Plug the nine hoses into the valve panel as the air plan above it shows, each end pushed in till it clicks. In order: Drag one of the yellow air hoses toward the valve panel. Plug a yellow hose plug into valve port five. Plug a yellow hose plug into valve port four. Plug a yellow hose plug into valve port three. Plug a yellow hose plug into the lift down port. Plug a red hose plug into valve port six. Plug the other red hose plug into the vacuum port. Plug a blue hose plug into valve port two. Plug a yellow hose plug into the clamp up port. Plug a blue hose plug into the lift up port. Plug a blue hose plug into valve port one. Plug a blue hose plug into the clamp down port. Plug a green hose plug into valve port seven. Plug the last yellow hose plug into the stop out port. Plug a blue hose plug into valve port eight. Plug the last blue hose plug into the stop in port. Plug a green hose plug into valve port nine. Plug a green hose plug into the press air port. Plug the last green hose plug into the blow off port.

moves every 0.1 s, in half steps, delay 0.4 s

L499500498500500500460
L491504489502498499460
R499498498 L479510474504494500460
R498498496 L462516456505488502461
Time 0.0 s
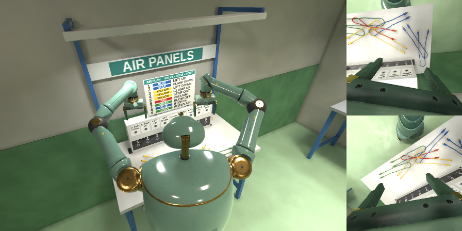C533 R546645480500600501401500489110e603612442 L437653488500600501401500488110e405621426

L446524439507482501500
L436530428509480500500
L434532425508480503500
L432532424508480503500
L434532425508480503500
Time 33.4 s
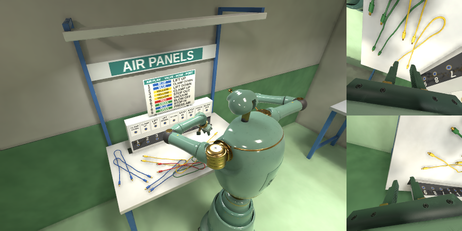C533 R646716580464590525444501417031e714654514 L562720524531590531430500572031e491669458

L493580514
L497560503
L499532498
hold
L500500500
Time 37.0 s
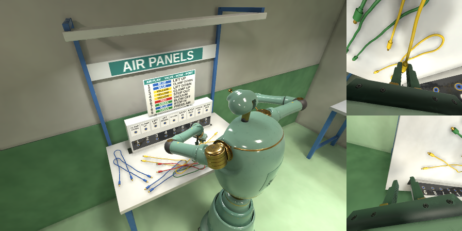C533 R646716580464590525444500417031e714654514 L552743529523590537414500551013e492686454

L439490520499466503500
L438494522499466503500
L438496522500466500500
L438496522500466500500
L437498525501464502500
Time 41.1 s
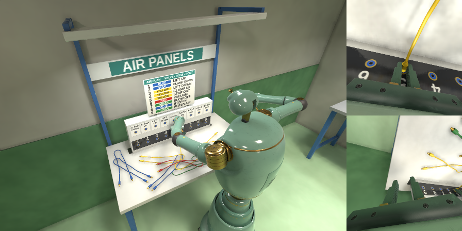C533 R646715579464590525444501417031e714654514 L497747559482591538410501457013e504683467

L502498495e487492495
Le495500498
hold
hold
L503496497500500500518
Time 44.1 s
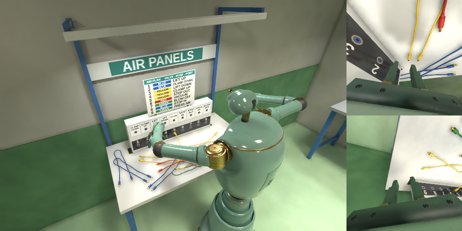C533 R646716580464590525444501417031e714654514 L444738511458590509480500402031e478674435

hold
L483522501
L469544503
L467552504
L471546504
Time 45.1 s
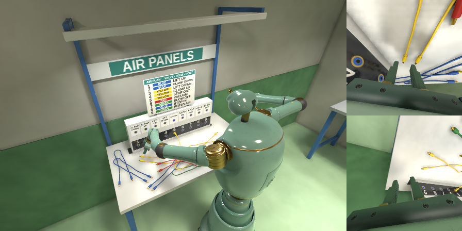C533 R645716580464590525444501417031e714654514 L433751508457590505487500401031e481680440

L486528504
L493516503
hold
hold
hold
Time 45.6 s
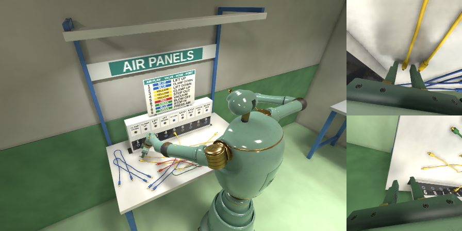C533 R646716580464590525444501417031e714654514 L428762509457590505487500401031e489687449

L500500500501500502469
hold
hold
hold
L507488497
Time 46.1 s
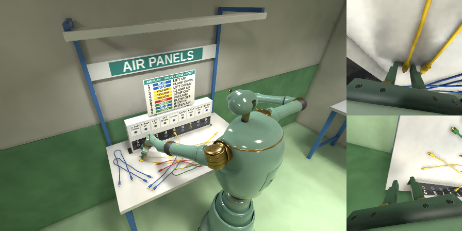C533 R646716580464590525444501417031e714654514 L427764509457590506487500401031e492688453

L518468492
L525450488497500499500
L538428487499502498500e454454444
L545416492499508498500e459446444
L538420507499520498500
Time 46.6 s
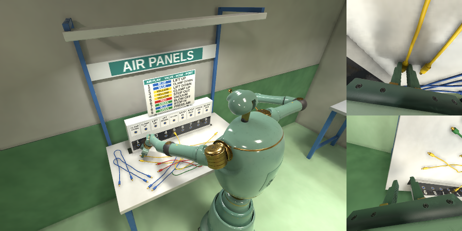C533 R646716580464590525444500417031e714654514 L428763510456590506487500401014e489688450

L537434523499528498500
L547456531499534498500
L559474532499536498500
L569486530499536498500
L575492529500536500500
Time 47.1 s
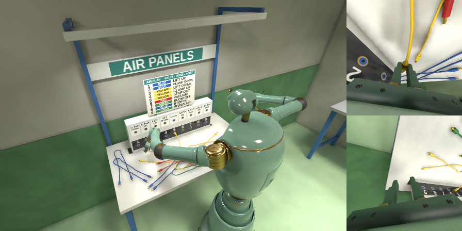C533 R646716580464590525444500417031e714654514 L437745508457590509479500402014e478677435

L575494529500536500500
L576496531499536498500
L576498531499536498500e504496514
L574498532499534498500
L570500536501534497500
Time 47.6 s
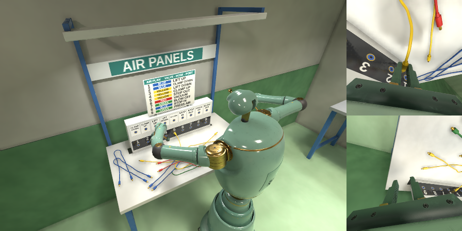C533 R646716580464590525444501417031e714654514 L452738516462590521451500413013e477674433

L564504543501536497500
L548510553500534500500
L533516562500530500500
L510516559502520499500
L493512547502510499500
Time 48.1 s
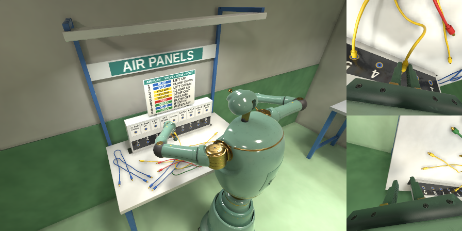C533 R646716580464590525444501417031e714654514 L475737526473590533422500437013e478675437

L492506526
hold
hold
hold
hold
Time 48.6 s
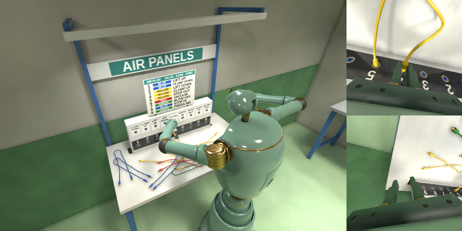C533 R646716580464590525444501417031e714654514 L482741541482591538410500457013e485679448

L500502500
L498512505
L496522511501500502500
L493524514503500501500
L494522511503500501500
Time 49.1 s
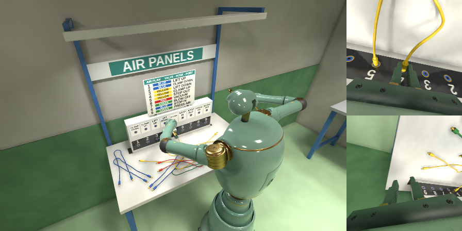C533 R646716580464590525444501417031e714654514 L481741542482590539410500457013e486679449

L495512509
L496504511
L494500511
L494498511
L494498511
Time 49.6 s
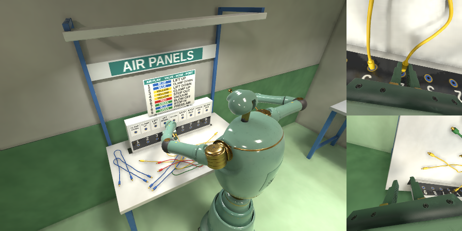C533 R646716580464590525444501417031e714654514 L480747545481590540409500458013e489682452

L494498511
L493498514
L490500518
L490500518
L489500518
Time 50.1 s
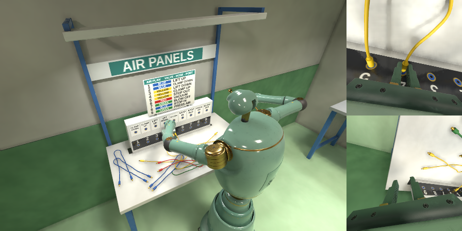C533 R646716580464590525444501417031e714654514 L478747548481590540409500458013e491683455

L491500515503498501500
hold
hold
L495500504
L500500496
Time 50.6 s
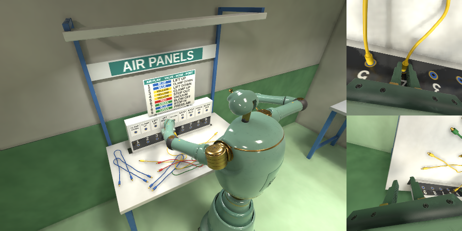C533 R646715579464590525444501417031e714654514 L477747550482590539410500457013e495683459

L502500495
hold
hold
hold
L501498497500500500518
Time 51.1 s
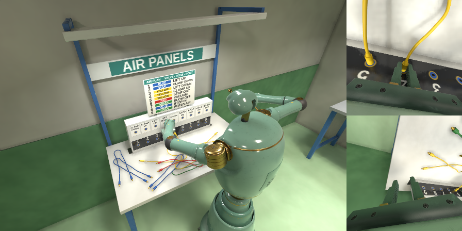C533 R645716580464590525444500417031e714654514 L477747550481590540410500457013e493683458

hold
hold
L501500497
L503496497
L509472485e479478483
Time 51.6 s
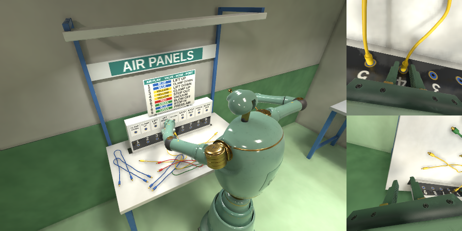C533 R646716580464590525444501417031e714654514 L477747550481590540410500457032e493683457

L520446471500504500500
L546446457500520500500
L577460451497536499500
L595476458497548499500
L607486470499554498500
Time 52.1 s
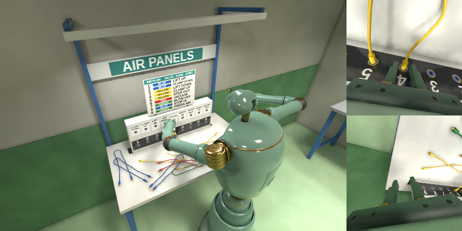C533 R646716580464590525444500417031e714654514 L479743548481589540410500457031e491681455

L612492486499556498500
L616494499499556498500
L616496508499554498500
L614496513499554498500
L612496514500554500500
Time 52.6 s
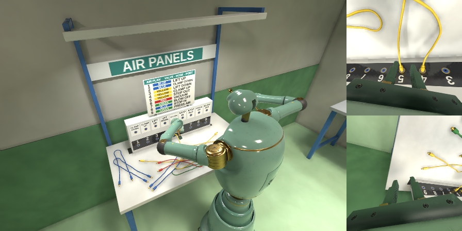C533 R646716580464590525444500417031e714654514 L499735538495589544400500490031e482677444

L610494515500552500500
L610494515499552498500e545500554
L610494515499550498500
L603494514500548500500
L594496512500544500500
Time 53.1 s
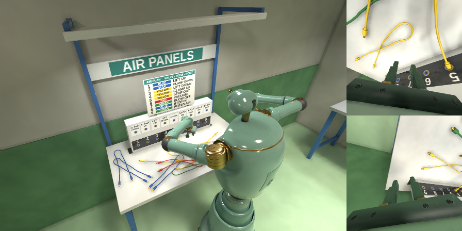C533 R646716580464590525444501417031e714654514 L534734541520590539411499546031e489679453

L573496510500534500500
L552496507502524499500
L525498502502512499500
L506500499
hold
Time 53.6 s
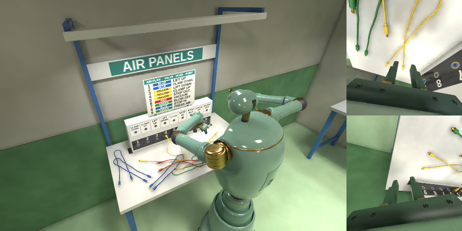C533 R646716580464590525444501417031e714653514 L563732544535590526441500581031e503680467

hold
B500499499
B499496490
B498492474
L504498500 B497487458
B496483446
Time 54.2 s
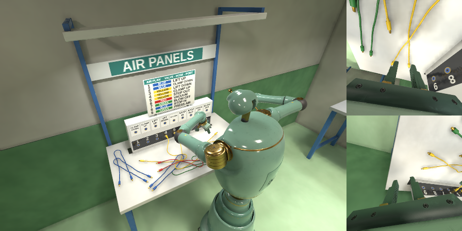C533 R646716580464590525444501417031e714654514 L568732545537590523447500585031e508681471

B495482442
B496483445
B497486455
B498491471
B499496487
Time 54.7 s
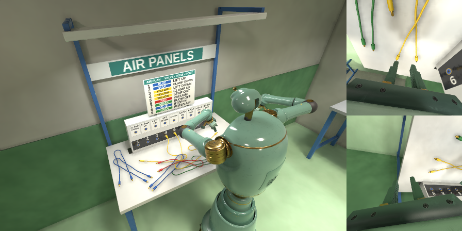C533 R668716577468590529434501424031e728653503 L586732552540590519458500591031e518681485

hold
hold
hold
hold
hold
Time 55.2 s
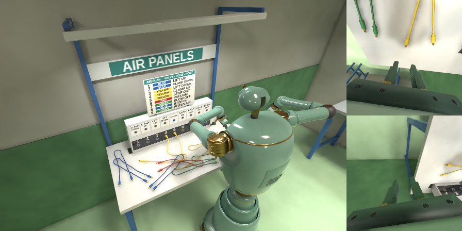C533 R693716569472590533425500434031e742654488 L609732556542590513471500596031e532681499

hold
L502524499
L504550498
L504554498
L502544499500502500500
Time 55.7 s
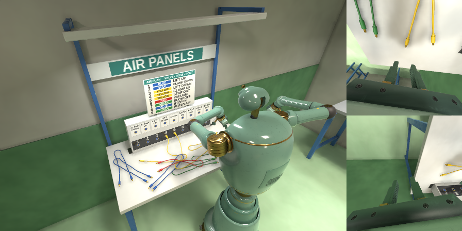C533 R693716569472590533425500434031e742654488 L608732556542590513471500596031e532681499

L501524497
L499506498
hold
hold
L498524501
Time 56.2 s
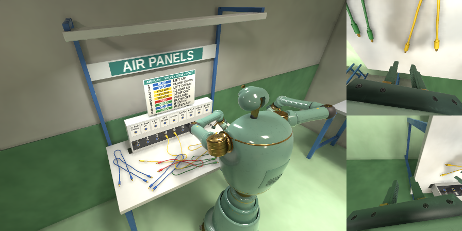C533 R693716569472590533425501434031e742654489 L609743556542590512472500596031e534687498

L498550501500498500500
L499556498
L497552499
L498546501
L498540501
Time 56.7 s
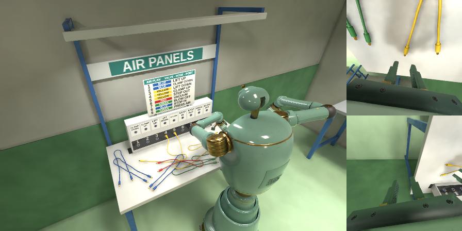C533 R693716569472590533425501434031e742653489 L609746556542590512472500596031e535689497

L499534498
L499528498
L500516500
hold
hold
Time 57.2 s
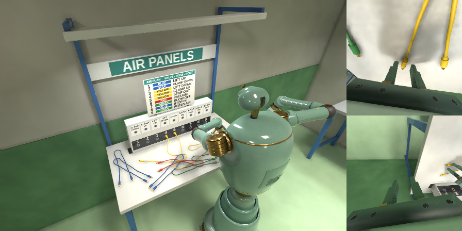C533 R693716569472590533425501434031e742654489 L608761556542590512471500596031e539696495

hold
L500502500500500500469
hold
hold
hold
L500486496
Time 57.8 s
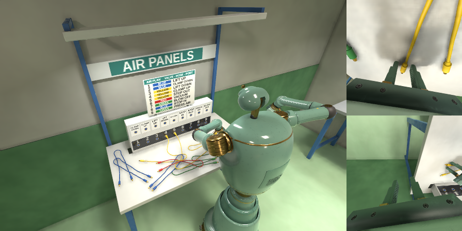C533 R693716569472590533425501434031e742653489 L608764556542590513471500596031e540698494

L498456496500498500500
L488426492500490500500
L470412483500480500500e433448502
L450414477500472500500
L430430473497468499500
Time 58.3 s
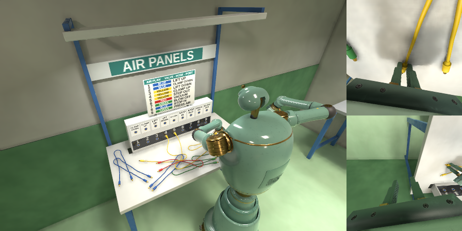C533 R693716569472590533425500434031e742654489 L608763556542590513471500596013e539698494

L415450473497464499500
L403472472498464501500
L396488471500466500500
L394496472500466500500
L394498472498466501500
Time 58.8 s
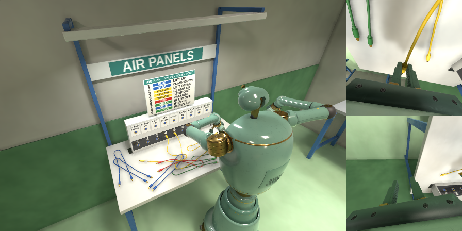C533 R693716569472590533425500434031e742654488 L598742551538590522452499588013e521686493

L395498473498466501500
L395498473500466500500
L394498472500466500500
L394498472498466501500
L395498473498466501500
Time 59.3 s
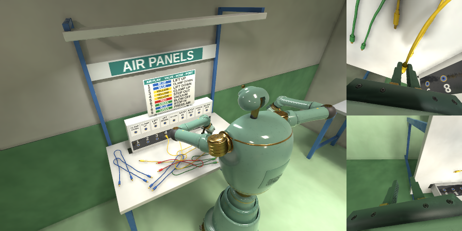C533 R693716569472590533425500434031e742654488 L570738544529590533426499567013e499682478

L395498473500466500500
L397498473500466500500
L397498473500468500500
L395498473499468503500
L394498472499466503500
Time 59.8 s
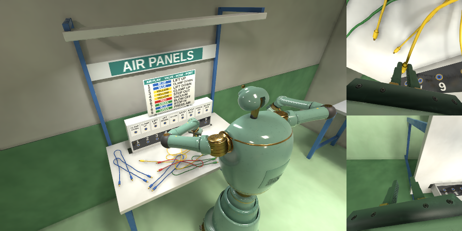C533 R693716569472590533425500434031e742654488 L540737537517590541408500539013e486679458

L395498473500466500500
L395498473500466500500
L393498474500466500500
L393500479501466502500
L392502486501464502500
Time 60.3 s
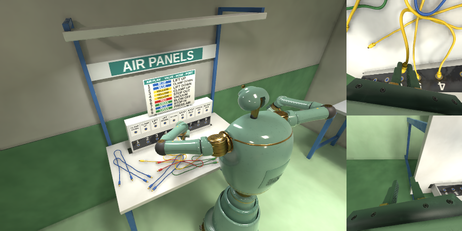C533 R693716569472590533425500434031e742654488 L510737530503590544400500508013e480675440

L394506500500464500500e499494503
L402514521498468501500e502502532
L423518538499476503500e505508548
L449516543501486502500e507512549
L474508534
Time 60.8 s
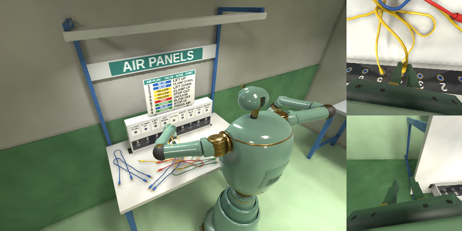C533 R693716569472590533425501434031e742654488 L484737524490589544402500478013e478673429

L490504518
L500500504501500502500
hold
hold
hold
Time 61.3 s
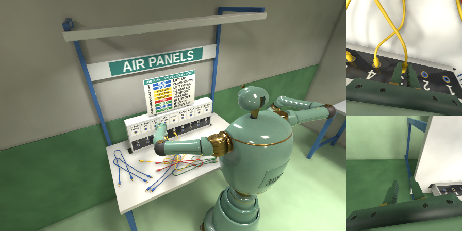C533 R693716569472590533425501434031e742653489 L462741532481590540410500457013e479675440

L497514503
L497526508500502500500
L496526511
L495518509
L496508511
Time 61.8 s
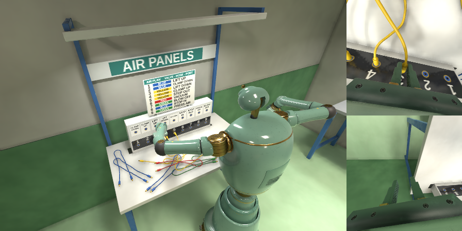C533 R693716569472590533425501434031e742653489 L462741533480590540410500456013e480675440

L494502511
L492500512
L493498514
L492498517
L490498518
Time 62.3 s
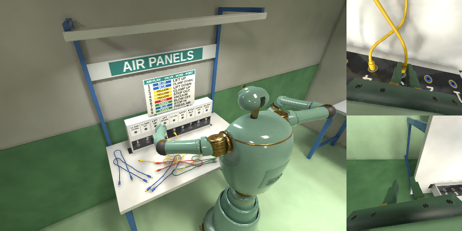C533 R693716569472590533425501434031e742653489 L461747536481590540410500457013e481678444

L490498518
L490498520
hold
L494498511503500503500
hold
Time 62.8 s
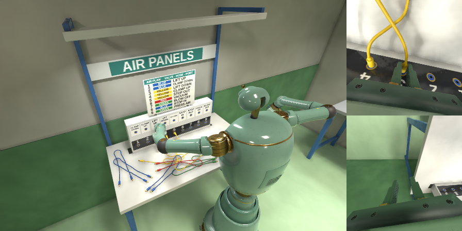C533 R693716569472590533425501434031e742653489 L459747539481590539410500457013e482679448

hold
L497498503
L501498497
L502498495
hold
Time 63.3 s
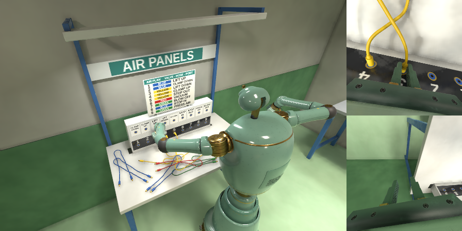C533 R693715569472590533425501434031e742653489 L459747540481590539410500457013e483679450

hold
L503498497500500500518
hold
L501498497
hold
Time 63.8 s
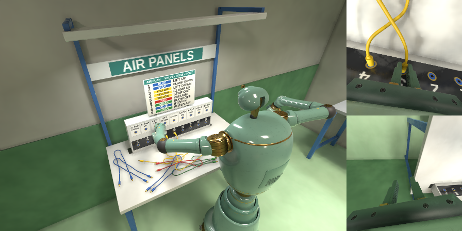C533 R693716569472590533425501434031e742653488 L459747540481589540410500457013e482679448

L501496497
L507472486500502500500
L519448474500504500500
L547446463500516500500
L575460457499532498500
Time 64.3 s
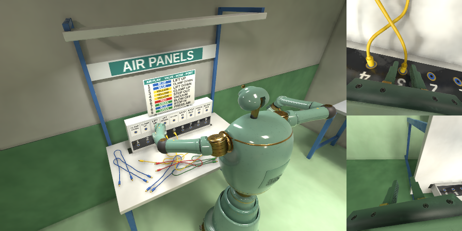C533 R693716569472590533425501434031e742653489 L459747539480589540410500457031e482679448

L595474463499542498500
L605486476499546498500
L609494492499550498500e498492496
L612496504499550498500
L613496512499548498500
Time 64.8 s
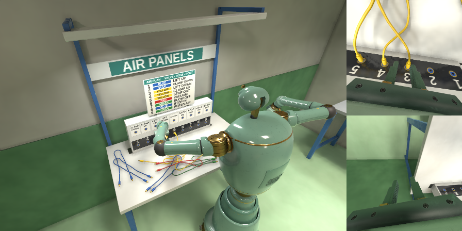C533 R693716569472590533425500434031e742653489 L466737533484589542406499466031e479674437

L611500517499548498500
L610500520500548500500
L610502518500548500500
L608506514499548498500
L604514511499548498500
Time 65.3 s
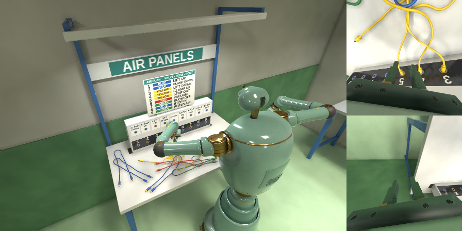C533 R693716569472590533425501434031e742653489 L499734530506589544401499514031e479673436

L600526507500546500500
L593536501500542500500
L573534497499534498500
L553526495499526498500
L528514498500514500500
